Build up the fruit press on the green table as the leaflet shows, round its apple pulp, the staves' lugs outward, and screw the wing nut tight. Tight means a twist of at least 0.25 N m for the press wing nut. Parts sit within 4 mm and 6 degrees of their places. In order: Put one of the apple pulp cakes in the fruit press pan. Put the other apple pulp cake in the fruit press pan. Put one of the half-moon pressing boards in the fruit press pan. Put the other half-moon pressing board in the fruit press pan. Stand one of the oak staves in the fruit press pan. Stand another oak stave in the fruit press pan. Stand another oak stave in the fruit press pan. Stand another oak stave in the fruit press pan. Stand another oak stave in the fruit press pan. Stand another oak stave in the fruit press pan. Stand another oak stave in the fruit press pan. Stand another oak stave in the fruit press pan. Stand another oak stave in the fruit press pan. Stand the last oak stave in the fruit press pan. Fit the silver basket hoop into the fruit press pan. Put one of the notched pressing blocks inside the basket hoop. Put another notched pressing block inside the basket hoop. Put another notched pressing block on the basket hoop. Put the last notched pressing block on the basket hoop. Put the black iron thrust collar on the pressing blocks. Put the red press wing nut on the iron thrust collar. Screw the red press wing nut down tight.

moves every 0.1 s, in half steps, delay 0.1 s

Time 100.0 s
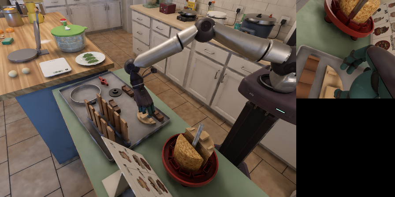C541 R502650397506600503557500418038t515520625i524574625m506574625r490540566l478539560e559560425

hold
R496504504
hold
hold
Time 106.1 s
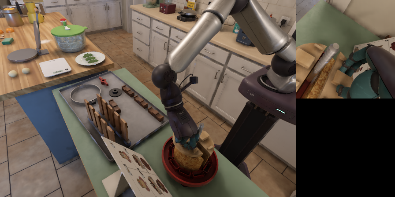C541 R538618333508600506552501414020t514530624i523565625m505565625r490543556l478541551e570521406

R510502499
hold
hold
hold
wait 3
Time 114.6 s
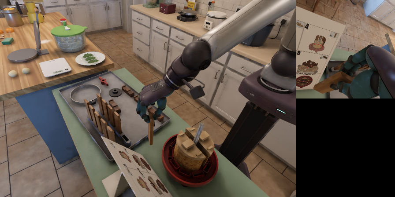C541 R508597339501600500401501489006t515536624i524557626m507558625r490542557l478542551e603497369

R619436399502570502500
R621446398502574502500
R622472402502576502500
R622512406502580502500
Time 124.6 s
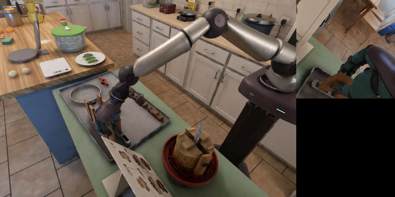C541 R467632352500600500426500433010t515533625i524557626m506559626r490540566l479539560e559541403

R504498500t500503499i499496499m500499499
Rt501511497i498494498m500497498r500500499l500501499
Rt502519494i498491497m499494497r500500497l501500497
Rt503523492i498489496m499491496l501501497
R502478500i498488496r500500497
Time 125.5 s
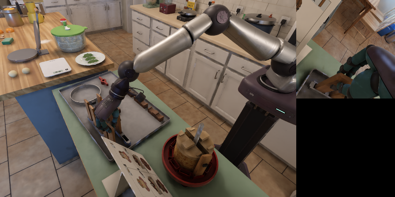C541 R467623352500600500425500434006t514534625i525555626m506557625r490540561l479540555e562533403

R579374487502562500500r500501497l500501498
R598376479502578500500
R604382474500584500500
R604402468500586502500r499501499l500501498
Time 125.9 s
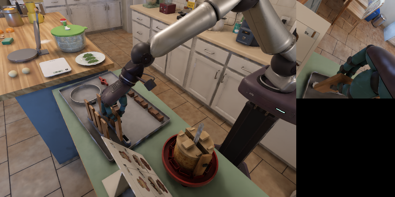C541 R477606350501600501410501457006t514534625i525555626m506557625r490541558l479541553e574514392

R599434461500584502500
R600466451500586502500
R603490440500590500500r500501499
R606506432502594502500e592520367
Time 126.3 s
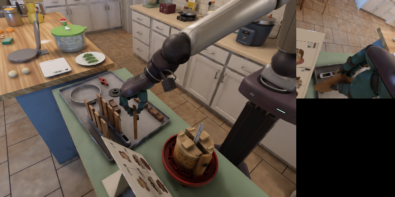C541 R496594342501600500400501509006t514534625i525555626m506557625r490542557l478541551e600501362

R608518426502598502500
R608528426504600502500
R606532426504602502500
R602534428504602500500
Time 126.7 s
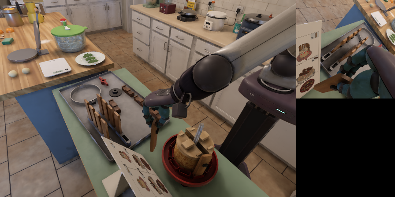C541 R511596331501600499416501554006t514534625i525555626m506557625r490542556l478541551e609505348

R596534435502602500500
R589534444502602498500
R582534456502602498500
R574532471502602498500
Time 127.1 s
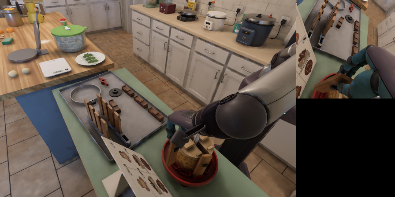C541 R527602319499600499466501594006t514534625i525555626m506557625r490542556l478541551e612518332

R565532488502600498500
R555530503502594498500
R539528514500580496500
R528524520500560496500
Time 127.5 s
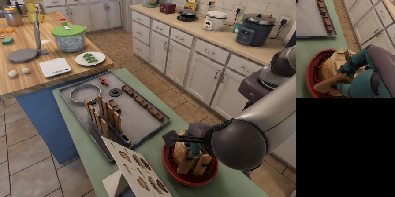C541 R537607316499600500514500599006t514534625i525555626m506557625r490542556l478541551e609524328

R515514515500536498500
R509508509500518498500
hold
hold
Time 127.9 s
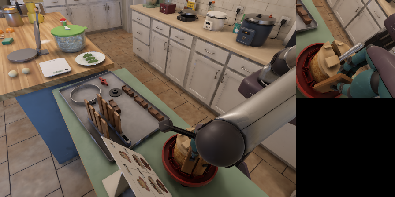C541 R540610318500600500540500592006t514534625i525555626m506557625r490542556l478541551e606526328

Rt505522492r500501499
hold
hold
R498498504
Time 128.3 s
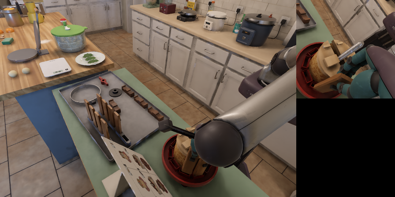C541 R540610318500600500540500591006t515534625i525555626m506557625r490543556l478542551e605527328

R499500506
hold
hold
hold
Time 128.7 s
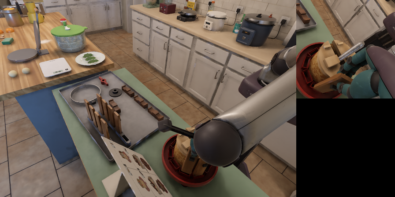C541 R540610319500600500540500592006t515534625i525555626m506557625r490543556l478542551e605527329

R505504514500506500500
R508512521500512500500
R508522521
R503528514
R503534508
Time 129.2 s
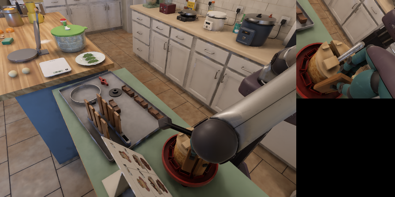C541 R541613321500600500545500589006t515534625i525555626m506557625r490543556l478542551e605527329

R500534504
R500526504
hold
hold
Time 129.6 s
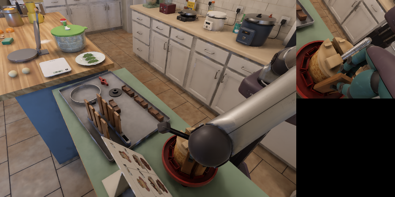C541 R541618321500600500545500589006t515534625i525555626m506557625r490543556l478542551e604529328

hold
hold
R502512502
R502524502
R500524502
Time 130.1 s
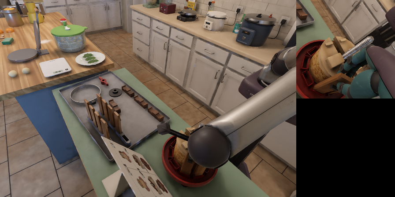C541 R541618321500600500545500589006t515534625i525555626m506557625r490543556l478542551e604529328

R500514504
hold
hold
hold
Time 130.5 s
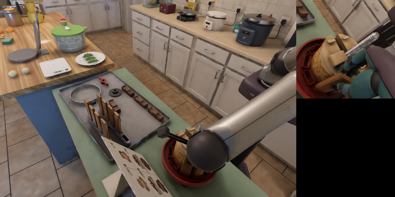C541 R541622321500600500545500589006t515534625i525555626m506557625r490543556l478542551e603531327

R500500502t503517495i497491497m500493497
Rt501506498i499497499m500498499
Rt500499500i500501500m500501500
Rt500497500i500503500m499503500
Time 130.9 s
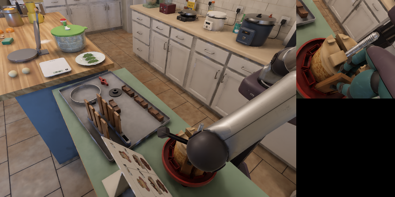C541 R541622321500600500545500589008t515533625i525556626m507557625r490543556l478542551e603531327

Rt500495500i500505500m500505500
Rt500493500i501512500m500508500r500498504l500499504
Rt500497500i500508499m500506500l500499503
Ri499504499m500503500r500498507l501498506
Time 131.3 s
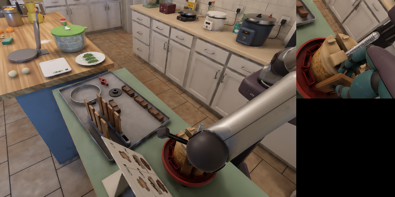C541 R541622321500600500545500589022t515527625i525565626m506564625r490542558l478541553e603531327

Rl500500503
Rt500501500i499499500r500500504l500500503
R500492504r500500502l500500502
R500460504r500500502
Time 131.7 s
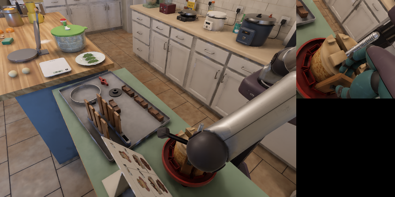C541 R541622321500600500545500589023t515528625i524566625m506566625r490541564l478540557e603531327

R500424504r500500502
R498392504498498502500l501500501
R493382509500492500500
R480406518500476500500
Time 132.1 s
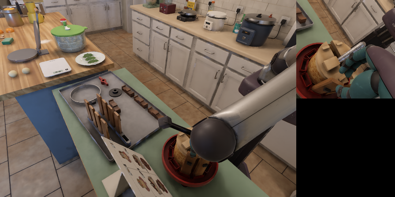C541 R541610321500600500545500590022t515528625i523565625m506566625r490540566l479540559e605526329

R461440532500458500500
R440476546500434500500
R423498559500414500500
R414514566500402500500
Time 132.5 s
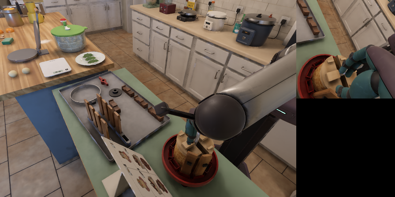C541 R534600326500600499520501598022t515528625i523565625m506566625r490541566l479540559e607520332

R408522569500396502500
R406526571500394502500
R406530571500392502500
R406532571500392502500
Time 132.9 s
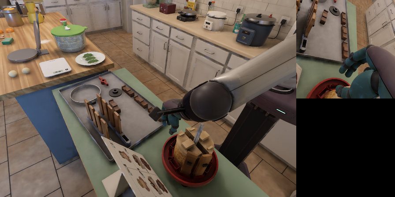C541 R517605339501600499457501590022t515528625i523565625m506566625r490541566l479540559e607513339

R406532569500392502500
R406532569500392502500
R408532569498394502500
R412530568498398502500
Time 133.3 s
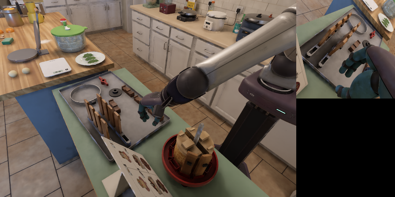C541 R504610348502600500417502556022t515528625i523565625m506566625r490541566l479540559e602509347

R414530566498402502500
R417526562498406504500e399504668
R419524560496410504500e401522686
R421522559496412504500e406546699
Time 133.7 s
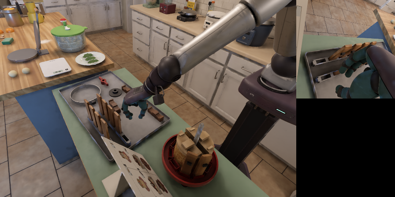C541 R488616360503600501400503497022t515528625i523565625m506566625r490541566l479540559e583508377

R419520560496414502500
R419518560496414502500
R425518557494420503500
R435520552494432503500
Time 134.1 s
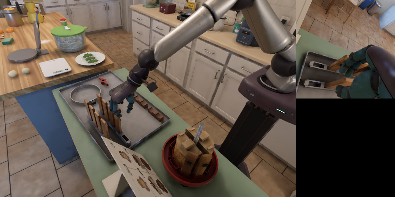C541 R476620368502600502413503451022t515528625i523565625m506566625r490541566l479540559e569522408

R455516538494452503500
hold
hold
hold
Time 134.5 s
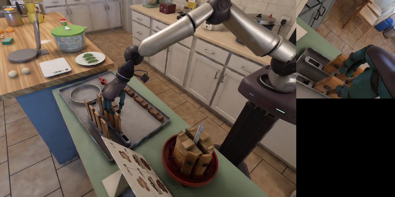C541 R470623373501600501425501434022t515528625i523565625m506566625r490541566l479540559e565534418

hold
R502500502
R502506502
R502518500498498502500
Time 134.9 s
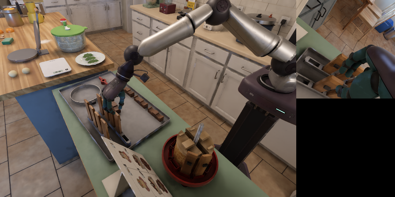C541 R470623373501600500425501434022t515528625i523565625m506566625r490541566l479540559e565535419

R504532500
R504542500
R504540498500500502500
R502526498
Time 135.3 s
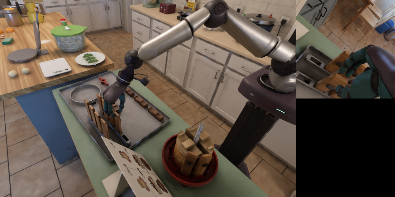C541 R470628373500600500426500433022t515528625i523565625m506566625r490541566l479540559e564537420

hold
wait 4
R504498500
R506496497
hold
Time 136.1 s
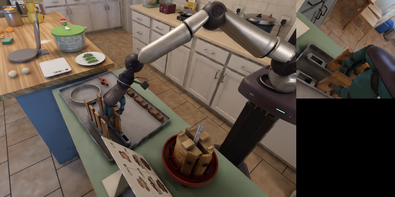C541 R470631373500600500426500433022t515528625i523565625m506566625r490541566l479540559e563539420

R504496498
hold
hold
Rt500506500i500495500m500495500
hold
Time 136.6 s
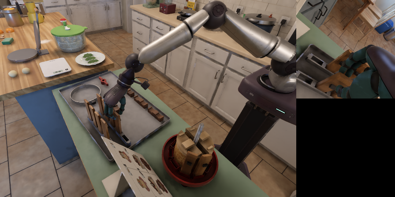C541 R470630373500600500426500433022t515528625i523565625m506566625r490541566l479540559e563539420

Rt500506500i500495500m500494500
Rt500506500i500495500m500494500
Rt500505500i500495500m500494500
Rt500503499i500499500m500498499
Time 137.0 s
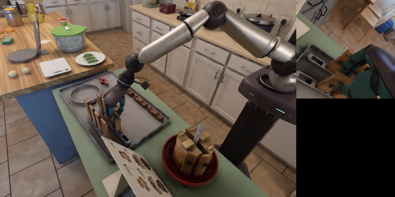C541 R470630373500600500426500433009t515534625i524559626m507559626r490541566l479540559e563539420

Rt501511496i499497498m499496497r500500499l500500499
Rt502518493i499493497m499493496r500500497l500500497
R502488500t502521491i498490496m499490495
R504454500t502520492r500500497l501500498
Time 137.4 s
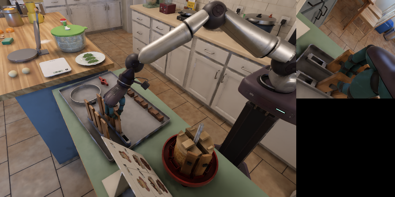C541 R470630373500600500426500433007t515536624i524559625m506558625r490541564l479540557e563539420

R506424497500496500500r500500497l501501498
R511412493500488500500t502519493l500500498
R523422486500472500500r500500497l500500498
R540444472500448500500
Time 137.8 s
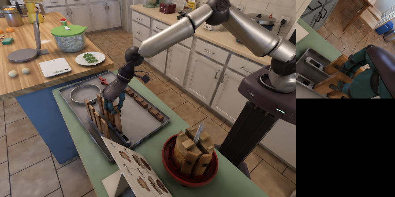C541 R470621372500600500427500432006t515537624i523559625m506558625r490540561l479540555e565534420

R555466461500426500500r500501497l500501498
R568480454500410500500
R574484449500400500500
R577486447498396498500r499501498l500501498
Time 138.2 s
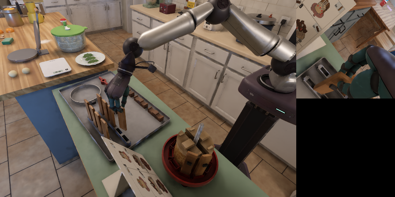C541 R478614367500600500455500411006t515537624i523559625m506558625r490541558l479541553e566535423

R579486444498394498500
R581486442498394498500
R581486442500392498500
R581488444500392500500
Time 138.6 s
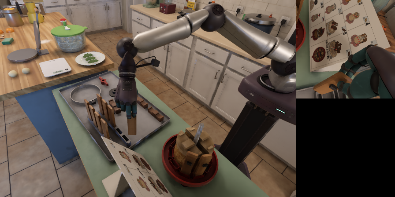C541 R490612358500600500513500401006t515537624i523559625m506558625r490542556l478542551e562542419

R579488444500392498500e474532418
R579488444500394498500e478526414
R579486442502394498500e483520407
R581488442502392500500
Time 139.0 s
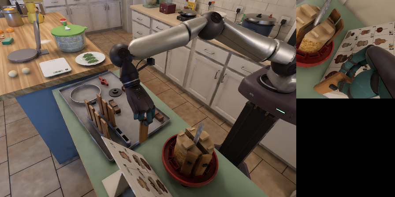C541 R503610348500600499572500431006t515537624i523559625m506558625r490542556l478542551e557546404

R581488442502392500500
R581488444502392500500
R581490444502394498500
R579494444502394498500
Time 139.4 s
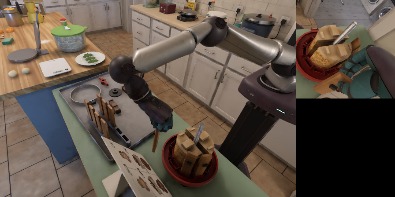C541 R514609339500600499597500477006t515537624i523559625m506558625r490542556l478542551e557546394

R575498447502398498500
R566500454500412500500
R551502465500432500500t501519493r500501499
R532502481500460500500
